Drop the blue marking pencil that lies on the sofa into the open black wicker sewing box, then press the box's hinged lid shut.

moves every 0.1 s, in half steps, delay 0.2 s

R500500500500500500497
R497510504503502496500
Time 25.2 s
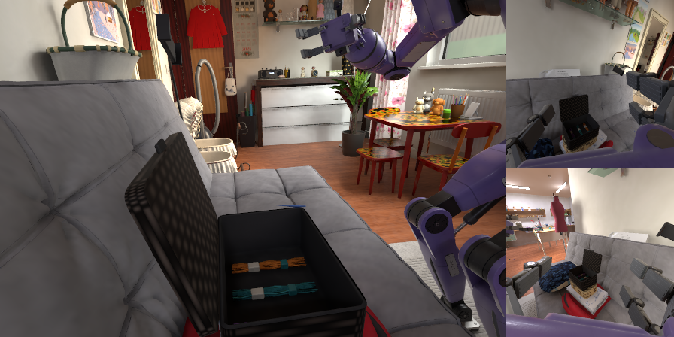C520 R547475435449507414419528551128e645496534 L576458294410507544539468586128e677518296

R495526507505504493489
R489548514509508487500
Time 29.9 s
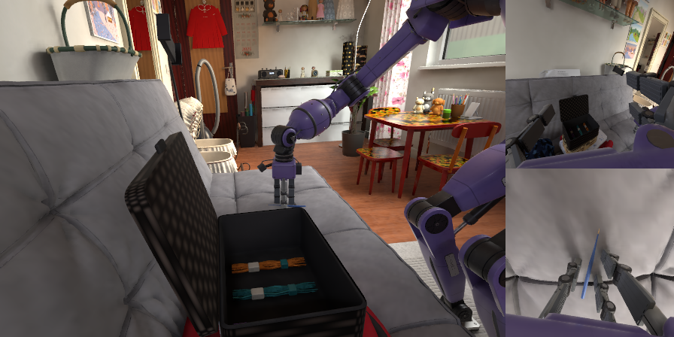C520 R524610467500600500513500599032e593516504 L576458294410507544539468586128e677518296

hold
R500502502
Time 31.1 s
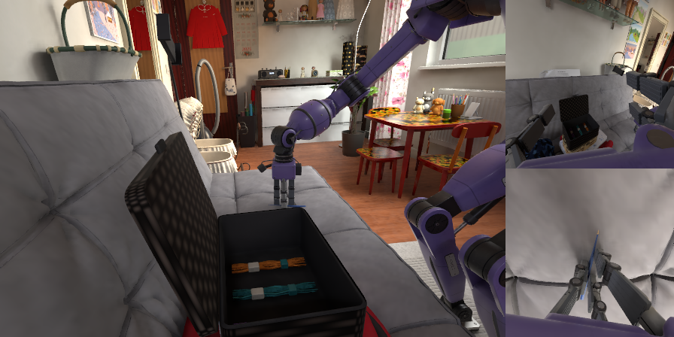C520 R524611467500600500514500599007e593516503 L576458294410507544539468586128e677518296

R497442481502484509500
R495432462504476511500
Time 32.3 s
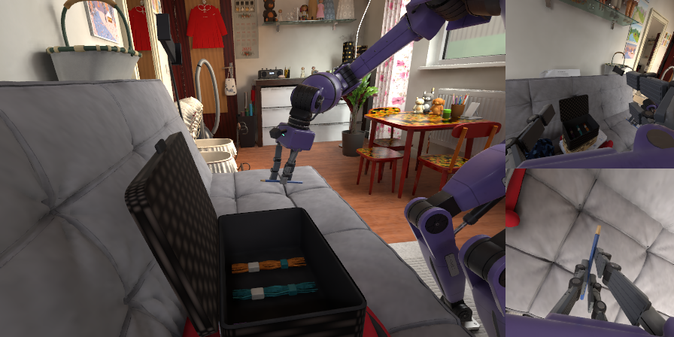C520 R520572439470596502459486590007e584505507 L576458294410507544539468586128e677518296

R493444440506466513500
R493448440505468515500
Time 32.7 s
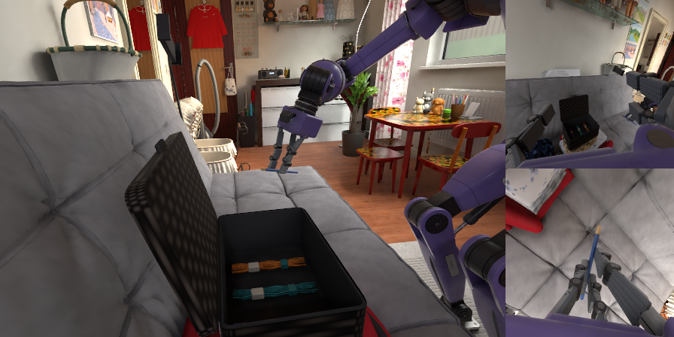C520 R518559425460592497440476576007e578503503 L576458294410507544539468586128e677518296

R493456440503468515500
R493460440503468515500
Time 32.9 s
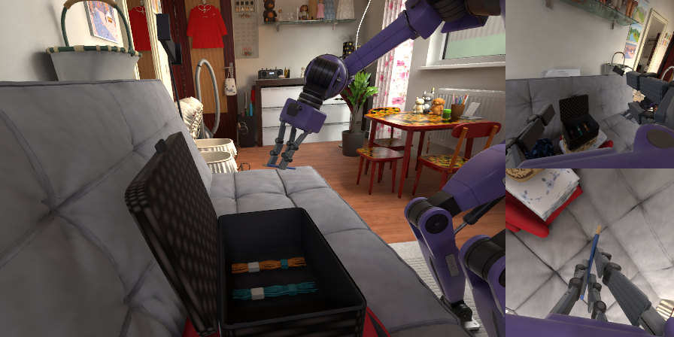C520 R517554419455589494432471568007e574502500 L576458294410507544539468586128e677518296

R493464440505468515500
R496468438505466515500
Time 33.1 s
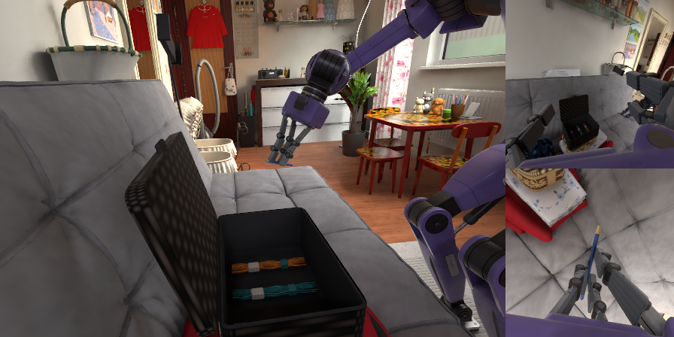C520 R517550413452587491428467561007e573501499 L576458294410507544539468586128e677518296

R496470438505466515500
R495474440505468515500
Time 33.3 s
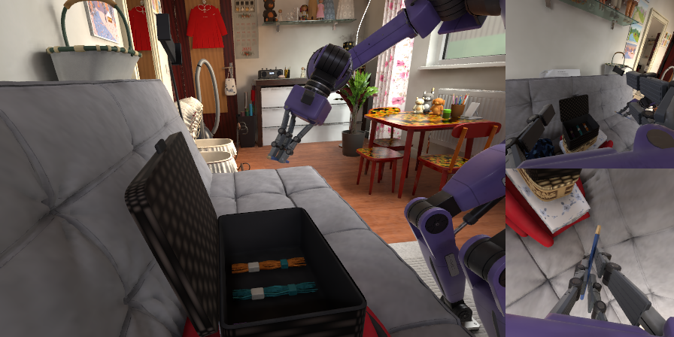C520 R516545405448584485422460548007e569500495 L576458294410507544539468586128e677518296

R495476440506468513500
R495480440506468513500
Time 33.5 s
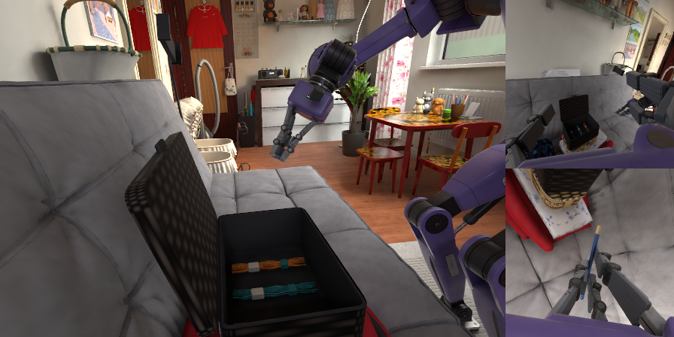C520 R515542398445581480419455537007e566499492 L576458294410507544539468586128e677518296

R497482438503466515500
R497484438503466515500
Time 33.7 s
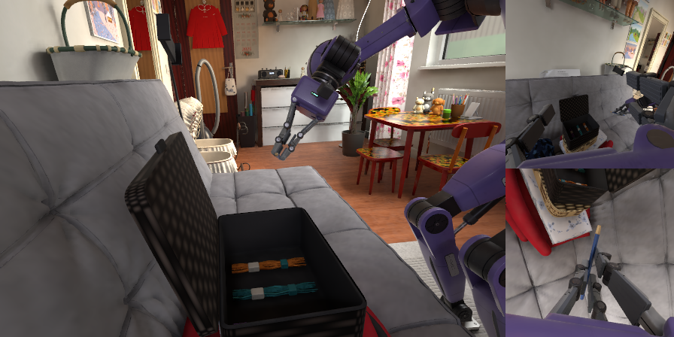C520 R515540393444580477418451529007e565498490 L576458294410507544539468586128e677518296

R497488438505468515500
R498490436505468515500
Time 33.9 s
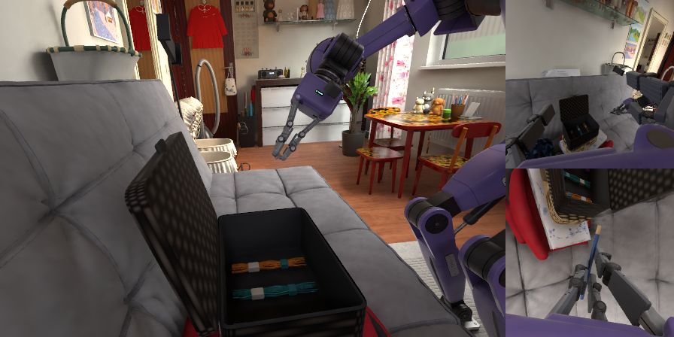C520 R515538387443577471418446517007e563497488 L576458294410507544539468586128e677518296

R497492428506466513500e477486463
R497494420506468513500e473484450
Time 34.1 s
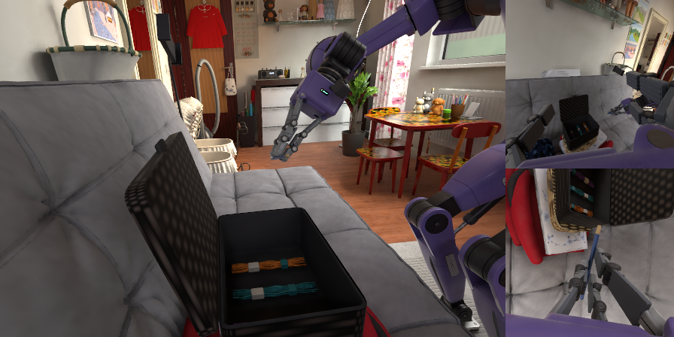C520 R514537380443574466420441506007e561497484 L576458294410507544539468586128e677518296

R495498407506470513500
R497502398506472511500
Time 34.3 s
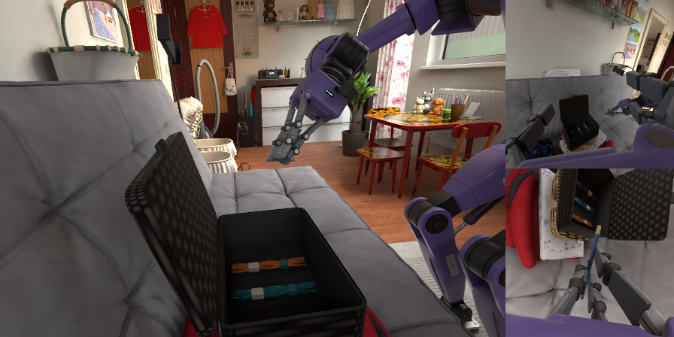C520 R514536370444572459424436492007e557494477 L576458294410507544539468586128e677518296

R498506394507476507500
R496510395505482505500
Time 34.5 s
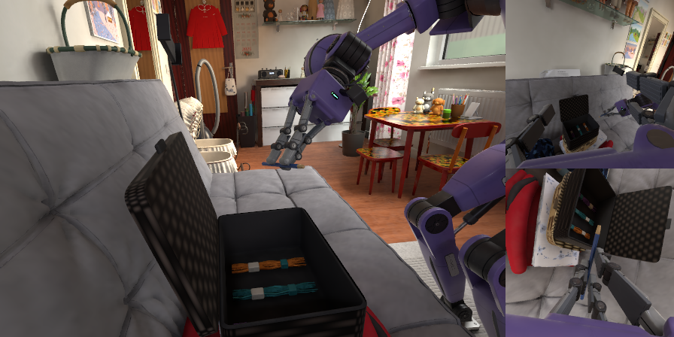C520 R513535362445570455428433484007e555494473 L576458294410507544539468586128e677518296

R496512402504490503500
R497514410504494501500
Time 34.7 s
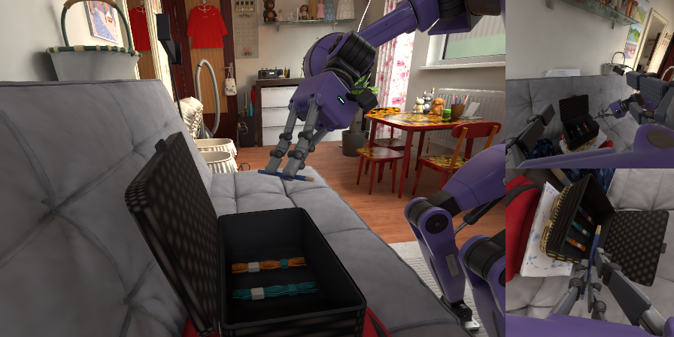C520 R513536347447570452432431474007e552494459 L576458294410507544539468586128e677518296

R499512431
R498508455500500498500
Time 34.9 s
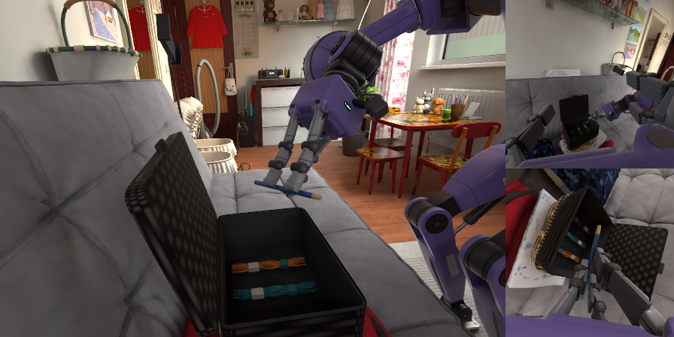C520 R512538337448570451434431471007e552494448 L576458294410507544539468586128e677518296

R500504480500500498500
hold
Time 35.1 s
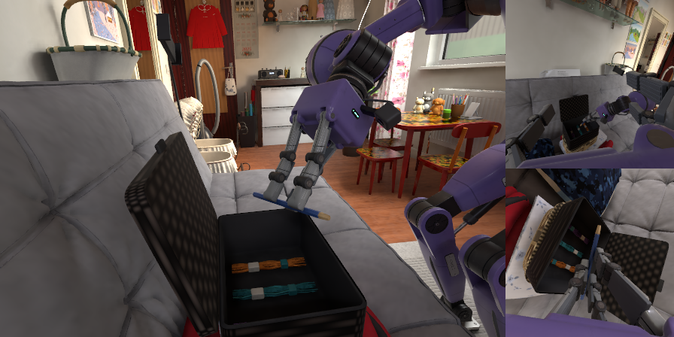C520 R512539330449571451434431469007e552494443 L576458293410507544539468586128e677518296

R500500502
hold
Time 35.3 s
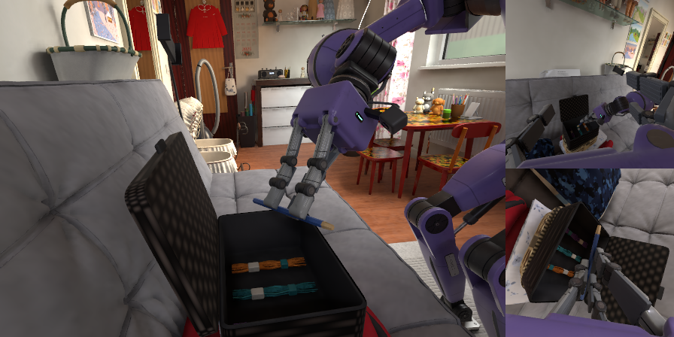C520 R512540328449571452434432469007e552494442 L576458294410507544539468586128e677518296

R500500500
hold
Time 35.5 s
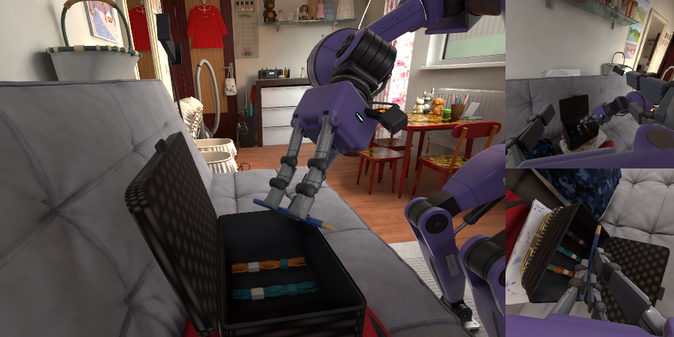C520 R512539328450571451434432469007e552494442 L576458294410507544539468586128e677518296

R496508499502500498500
R490522498507500497500
